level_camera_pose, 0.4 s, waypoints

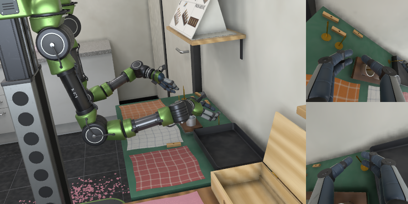R 220 599 1321, 82 45 35, 22 31 -92, 21, tips 0 -19 145, 12 18 147, -12 18 147. L 63 586 1645, 77 64 -8, 31 -48 -82, 20, tips 0 19 145, 12 -18 147, -12 -18 146. Base. Camera 695, -4 37 93, 100 10 0
R555650580582545535522531408021t500500500i500500500m500500500 L516647661577564492531452418020t500500500i500500500m500500500 B500500500

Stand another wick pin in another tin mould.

R555652581571563532499547412021t500499500 L523653673576565493533453418020
